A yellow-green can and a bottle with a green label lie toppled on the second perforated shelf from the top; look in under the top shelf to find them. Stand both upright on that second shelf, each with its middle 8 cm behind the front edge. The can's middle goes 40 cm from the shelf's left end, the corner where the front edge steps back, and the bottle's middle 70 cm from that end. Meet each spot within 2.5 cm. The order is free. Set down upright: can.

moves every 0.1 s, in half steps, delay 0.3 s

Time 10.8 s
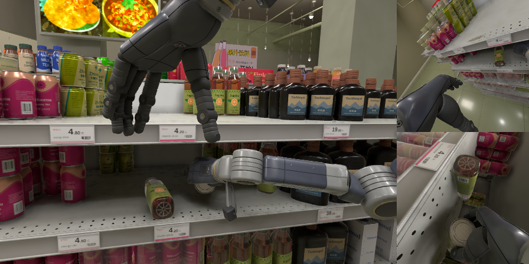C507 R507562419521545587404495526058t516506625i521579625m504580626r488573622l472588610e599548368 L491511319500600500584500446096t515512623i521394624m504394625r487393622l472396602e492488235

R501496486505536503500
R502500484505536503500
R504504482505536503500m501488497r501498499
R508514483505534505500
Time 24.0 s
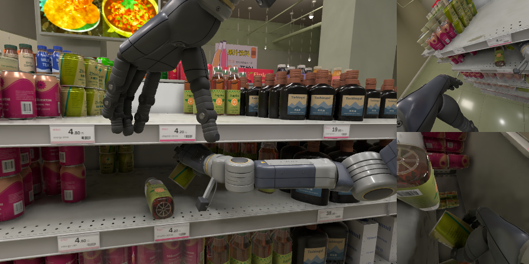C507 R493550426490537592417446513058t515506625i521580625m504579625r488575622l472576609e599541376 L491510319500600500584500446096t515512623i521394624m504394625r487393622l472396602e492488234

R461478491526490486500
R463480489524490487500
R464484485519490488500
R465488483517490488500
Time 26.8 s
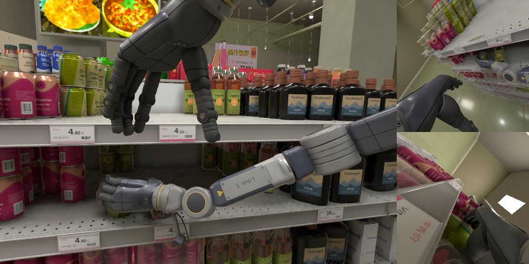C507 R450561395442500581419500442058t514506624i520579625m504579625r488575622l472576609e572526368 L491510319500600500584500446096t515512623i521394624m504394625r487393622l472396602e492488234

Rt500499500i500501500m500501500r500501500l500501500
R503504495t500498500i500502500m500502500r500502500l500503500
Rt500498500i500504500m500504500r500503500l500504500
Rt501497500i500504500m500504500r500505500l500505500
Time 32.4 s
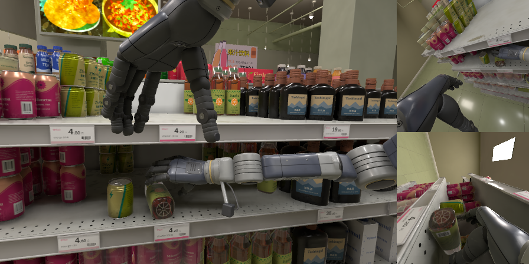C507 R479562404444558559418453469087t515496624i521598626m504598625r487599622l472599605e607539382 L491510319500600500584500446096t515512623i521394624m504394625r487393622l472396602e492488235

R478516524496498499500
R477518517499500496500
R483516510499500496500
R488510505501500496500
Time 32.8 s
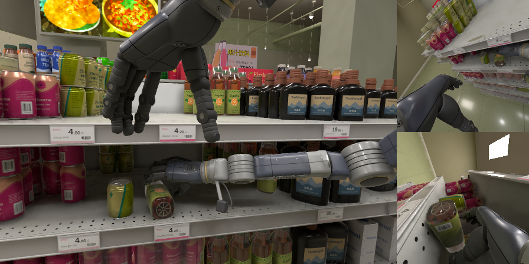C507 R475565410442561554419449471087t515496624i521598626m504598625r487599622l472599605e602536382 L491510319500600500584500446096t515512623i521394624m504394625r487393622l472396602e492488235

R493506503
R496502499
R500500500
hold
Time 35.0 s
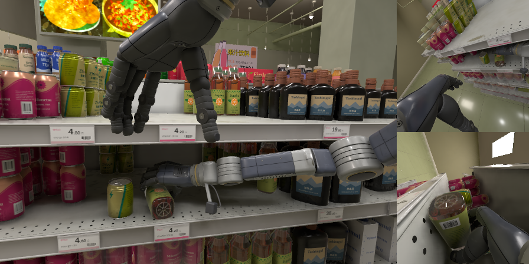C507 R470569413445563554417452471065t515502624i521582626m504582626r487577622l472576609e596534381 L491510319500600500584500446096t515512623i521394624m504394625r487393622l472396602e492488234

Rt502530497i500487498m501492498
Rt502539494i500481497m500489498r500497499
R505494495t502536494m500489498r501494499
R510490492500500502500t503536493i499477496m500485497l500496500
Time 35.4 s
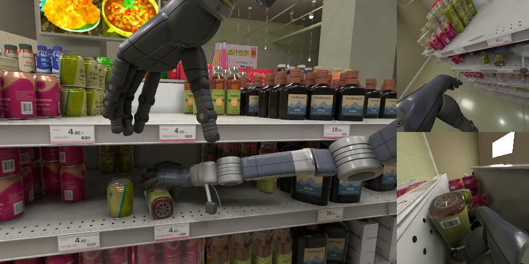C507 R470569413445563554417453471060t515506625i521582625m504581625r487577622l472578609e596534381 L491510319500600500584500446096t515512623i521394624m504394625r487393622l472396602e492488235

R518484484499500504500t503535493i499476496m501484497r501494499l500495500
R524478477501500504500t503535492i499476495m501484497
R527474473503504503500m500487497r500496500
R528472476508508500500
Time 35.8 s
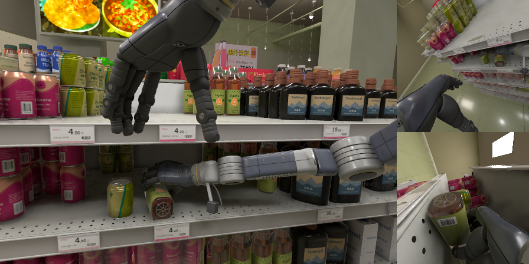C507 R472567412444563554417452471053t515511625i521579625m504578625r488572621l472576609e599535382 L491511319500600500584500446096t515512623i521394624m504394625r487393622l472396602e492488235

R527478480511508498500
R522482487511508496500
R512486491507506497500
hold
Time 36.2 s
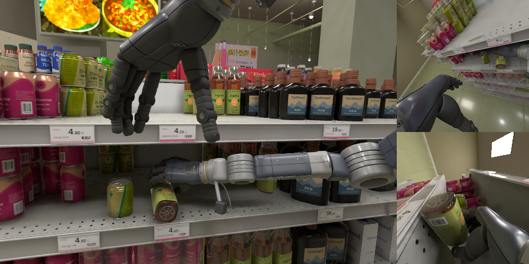C507 R479563407447559561416454472052t516510625i521578625m503576625r488569621l472574609e606539381 L491510319500600500584500446096t515512623i521394624m504394625r487393622l472396602e492488234

hold
R502492499
R505486497500502502500t501537492
R505476497499508506500
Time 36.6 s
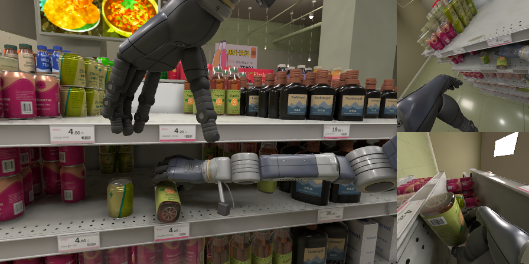C507 R479562407449558564415455473052t516510625i521578625m503576625r488569621l472574609e606540380 L491511319500600500584500446096t515512623i521394624m504394625r487393622l472396602e492488234

R504468499498514510500
R511462507502520511500e490522471
R519462515505526512500e492526465
R529476525513528507500e494526466
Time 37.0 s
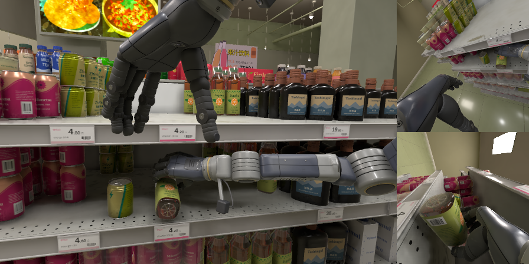C507 R480557407451556566415451478052t516510625i521578625m503576625r488569621l472574609e606543377 L491510319500600500584500446096t515512623i521394624m504394625r487393622l472396602e492488234

R533494526518526500500
R535500527524522495500
R536498523527518492500
R537494519527516490500
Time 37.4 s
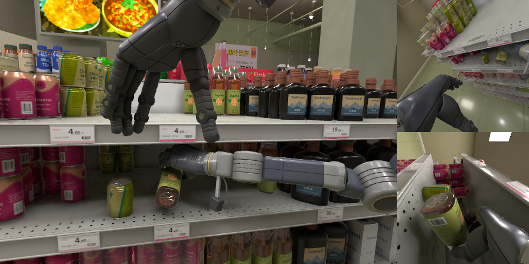C507 R485553413463547580415449491052t516510625i521578625m503576625r488569621l472574609e605549370 L491511319500600500584500446096t515512623i521394624m504394625r487393622l472396602e492488234

R534492514527514490500
R533492510525514490500t500537491i499479496m501490498r500500501
R532490505525512490500
R531490499525510490500
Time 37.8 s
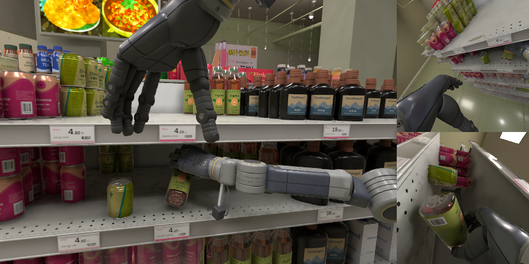C507 R493552418476531592410457492052t516510625i521578625m503576625r488569621l472574609e608551367 L491511319500600500584500446096t515512623i521394624m504394625r487393622l472396602e492488234

R531490499523512489500
R531490497523512489500t500536491i499479495r500501500
R530492495523510489500
R526492494519508490500
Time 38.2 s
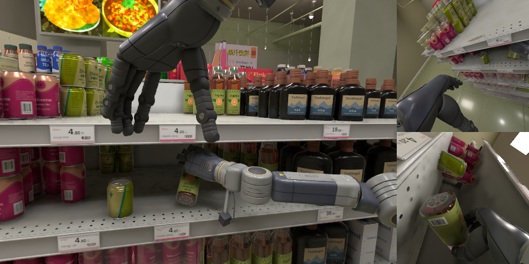C507 R500550419487514598406466493052t516511625i521578626m504577625r488570622l472574609e610553365 L491511319500600500584500446096t515512623i521394624m504394625r487393622l472396602e492488234

R522494495514508493500r500497499
R514496495509504496500
hold
hold
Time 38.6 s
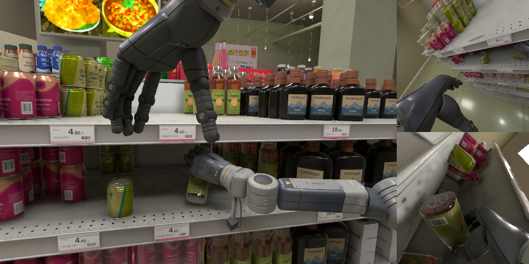C507 R506548419494500600404474495052t516511624i522578626m504577625r488571622l472574609e613555363 L491510319500600500584500446096t515512623i521394624m504394625r487393622l472396602e492488234

R507496496505502497500
R514496493512506495500
R521496491518508492500
R526496488521508491500
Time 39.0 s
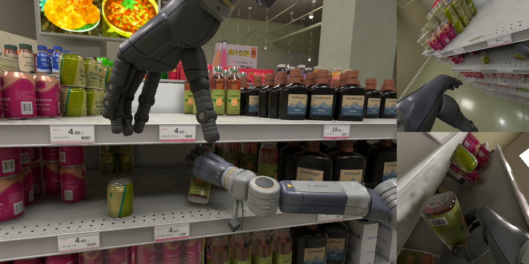C507 R507548418495497600403476495052t516511624i522578626m504577625r488570621l472574609e613555363 L491511319500600500584500446096t515512623i521394624m504394625r487393622l472396602e492488234

R528494488523510489500
R528494486526512488500
R530498487528512486500
R530498487528512486500
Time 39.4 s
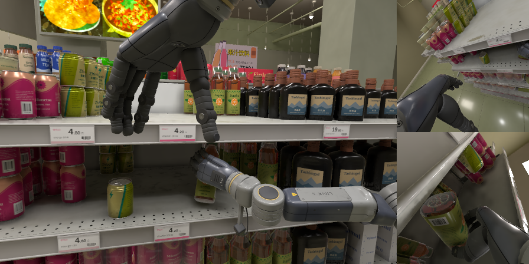C507 R512547416502479598401485499052t516511624i522578626m504577625r488570621l472574609e615556361 L491510319500600500584500446096t515512623i521394624m504394625r487393622l472396602e492488234

R530498487526512488500e508500500
R530502487526512488500
R528506488526514488500m500488497r500500501
R525512491523512489500
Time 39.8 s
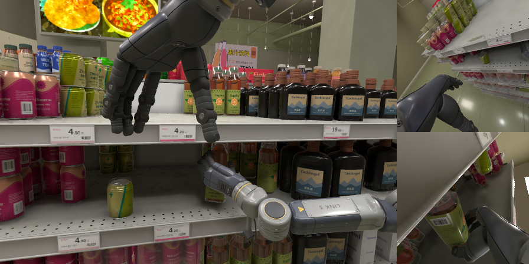C507 R518547413507461592400494505051t516511624i522578625m504577625r488569621l472574609e618557359 L491510319500600500584500446096t515512623i521394624m504394625r487393622l472396602e492488234

R516514493514508493500
R507514497505504497500r500502500
R502512500
R501514502
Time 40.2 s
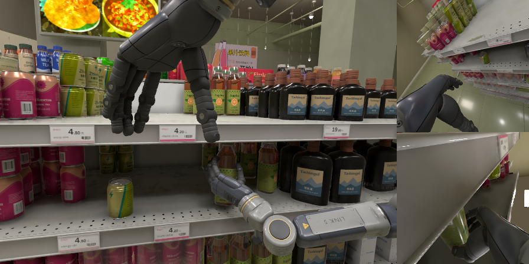C507 R523549411511446583401500513051t516511624i521579625m504577625r487570622l472574609e619558358 L491510319500600500584500446096t515512623i521394624m504394625r487393622l472396602e492488234

Rt501535492i499478495r501497499
hold
Rm502488497r501495499
hold
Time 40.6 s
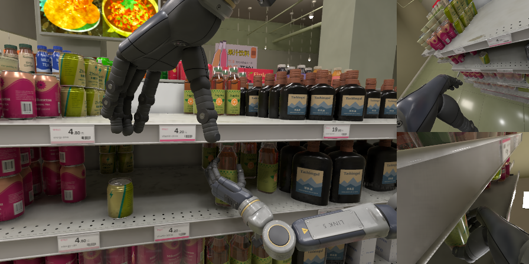C507 R522549410511444582401500513051t514511624i520579625m503577625r488571621l472574609e618557359 L491510319500600500584500446096t515512623i521394624m504394625r487393622l472396602e492488234

R503510503496502499500r500497500
R503500503499506498500
R501492502501512496500t503535492r500499500
R500490502508522494500r500501500
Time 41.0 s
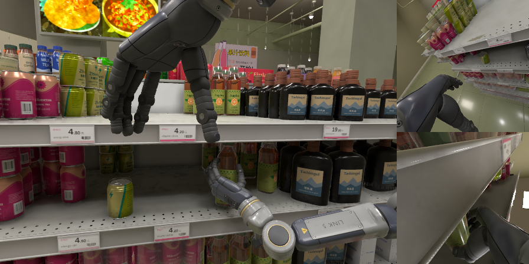C507 R523549411511445582401499513051t513511624i520579625m503577625r488570621l472574609e618557359 L491511319500600500584500446096t515512623i521394624m504394625r487393622l472396602e492488235

R500492500512530493500
R500498498514532495500
R500502498514530495500t500535492r500498499
R500504498509520496500
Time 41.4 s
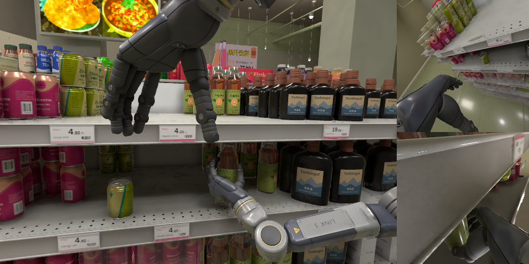C507 R523548411522440577404502529051t516511624i521579625m504577625r488571622l472574609e611556359 L491511320500600500584500446096t515512623i521394624m504394625r487393622l472396602e492488235

R502506499505510497500
R504504499
R504506501500502500500
hold
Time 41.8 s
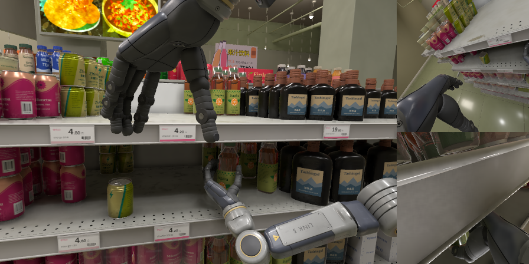C507 R522549410531433568410502544051t516511624i520579625m504577625r488569621l472574609e602554360 L491510319500600500584500446096t515512623i521394624m504394625r487393622l472396602e492488234

hold
R503502503498500500500
hold
R504502501
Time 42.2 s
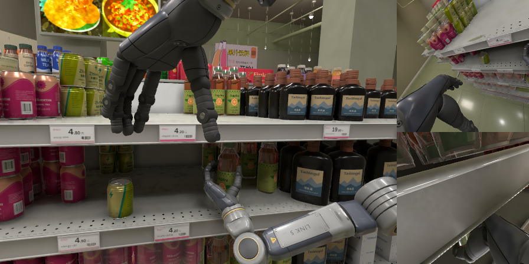C507 R523550410532433567411502545051t514511624i520578625m504577625r487570621l472574609e601553359 L491510319500600500584500446096t515512623i521394624m504394625r487393622l472396602e492488234

R504504499t502527495i500484497m500491498r500498500
Rt500509499i500494499m500497499r500499500
Rt500499500i500501500m500501500r500501500l500501500
Rt500499500i500502500m500502500r500503500l500503500
Rt501498500i500503500m500504500r500505500l500504500
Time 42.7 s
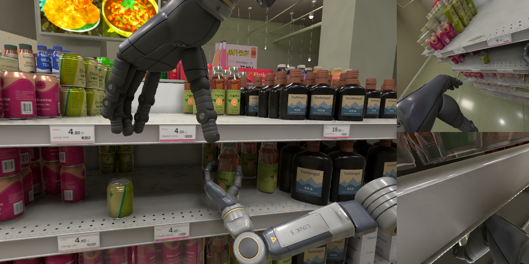C507 R523550410532433567411502545052t513511624i521578625m504577625r487569621l472574609e601553359 L491510319500600500584500446096t515512623i521394624m504394625r487393622l472396602e492488235

Rt501498500i500504500m500504500r500505500l500505500
Rt502492500i500511500m500511500r500518501l501513500
Rt503485499i500518500m500517500r500520501l501518497
Rt503486499i500513500r500519500
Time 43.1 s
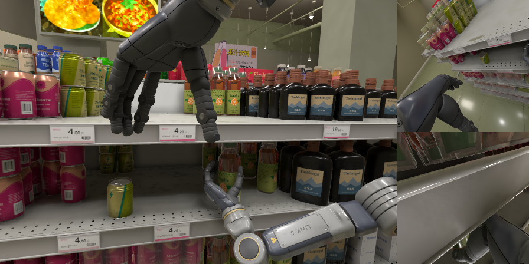C507 R523551410532433567411503545060t512506624i521581625m504580625r487573621l472577609e601554359 L491511319500600500584500446096t515512623i521394624m504394625r487393622l472396602e492488235

Rt501495500r500511499l500509496
R501498496t500502501
R500498490502494500500
R499496479502488500500t499503501l499503499
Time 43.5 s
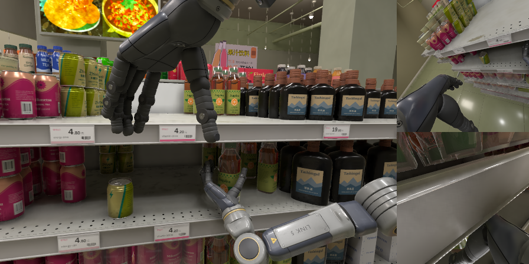C507 R523551411532433567411503545091t516491623i521598626m504597626r487595622l474593608e601554359 L491510319500600500584500446096t515512623i521394624m504394625r487393622l472396602e492488235

R499494469502484500500
R501492463503482503500
R503490453501480502500
R504492441500480500500
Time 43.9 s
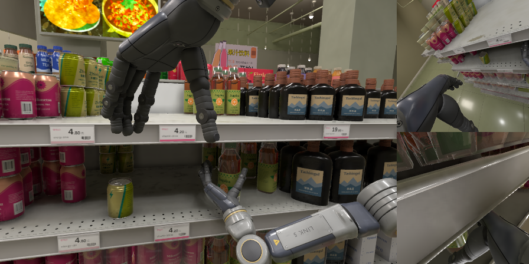C507 R522550406527433569407502538088t515495625i521598626m504598625r487598621l472597606e604555359 L491510319500600500584500446096t515512623i521394624m504394625r487393622l472396602e492488234

R505494427498480501500
R507494419497482503500
R507496426497484503500
R507498434498488501500
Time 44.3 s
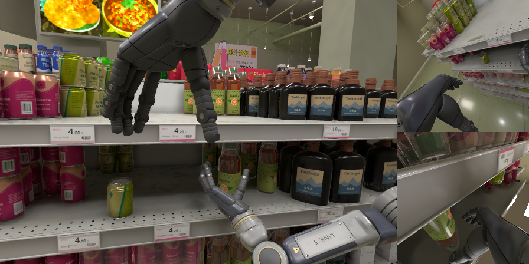C507 R522549396518433572403501525087t515496625i521598626m504598625r487598621l472598606e612558355 L491510319500600500584500446096t515512623i521394624m504394625r487393622l472396602e492488234

R507498446498492501500
R505498460498494501500
R503498478
hold
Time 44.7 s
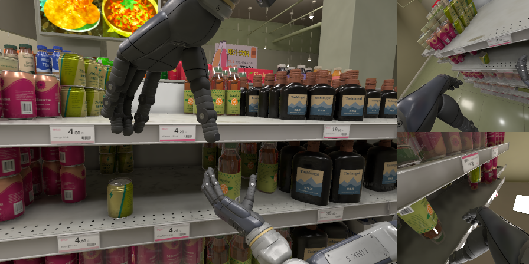C507 R522548380511435576401500514087t515496625i521598626m504598625r487598621l472598606e617561350 L491510319500600500584500446096t515512623i521394624m504394625r487393622l472396602e492488235

hold
R504500501
hold
hold
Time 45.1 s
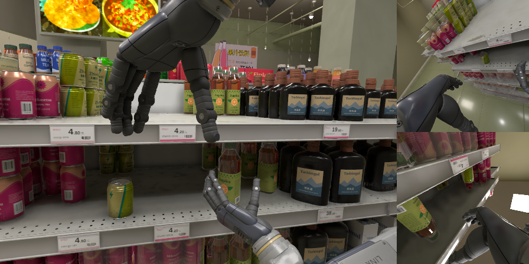C507 R522548376509436576401499512087t515496625i521598626m504598625r487598621l472598606e617561349 L491510319500600500584500446096t515512623i521394624m504394625r487393622l472396602e492488235

hold
R504500501
hold
hold
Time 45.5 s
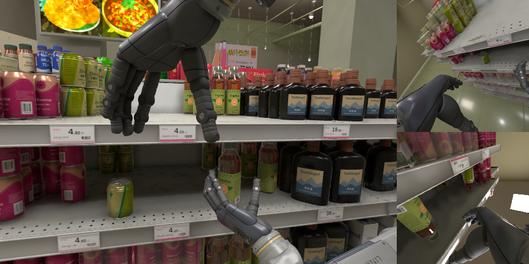C507 R523548376510436576401499512087t515496625i521598626m504598625r487598621l472598606e617561349 L491510319500600500584500446096t515512623i521394624m504394625r487393622l472396602e492488235

hold
hold
hold
hold
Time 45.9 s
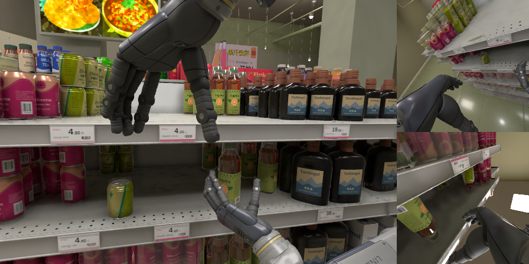C507 R523548377510436576401499512087t515496625i521598626m504598625r487598621l472598606e617561349 L491510319500600500584500446096t515512623i521394624m504394625r487393622l472396602e492488235

done
